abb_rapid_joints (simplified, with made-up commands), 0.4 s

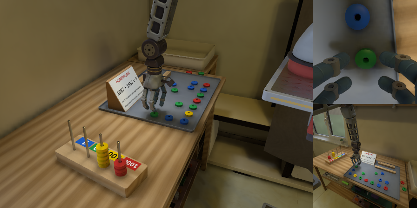R joints -5 65 100 0 15 -85, 698 49 58, 0 0 -100, -2 100 0, 36, tips 18 -26 147, 18 26 146, -18 26 146, -18 -26 147. Torso joints 578. Base. Camera 178 822 587, 48 -73 -49, -83 -55 1
MoveAbsJ [-5.3,64.9,100.3,-0.5,14.9,-85.4], v10, fine, tool0;
g_MoveTo 36.4;
Set_thumb [18.3,-26.0,146.7];
Set_index [18.4,26.4,146.4];
Set_middle [-18.4,25.6,146.1];
Set_ring [-18.4,-26.3,147.0];
Set_torso [578.2];
Set_base [0.0,0.0,0.0];

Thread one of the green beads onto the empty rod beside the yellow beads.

MoveAbsJ [-5.5,67.7,98.5,-0.6,13.9,-85.1], v60, fine, tool0;
g_MoveTo 26.6;
Set_thumb [18.3,-20.6,146.7];
Set_index [18.4,21.4,146.4];
Set_middle [-18.4,21.6,147.1];
Set_ring [-18.4,-20.3,147.0];
Set_base [0.0,0.1,0.0];
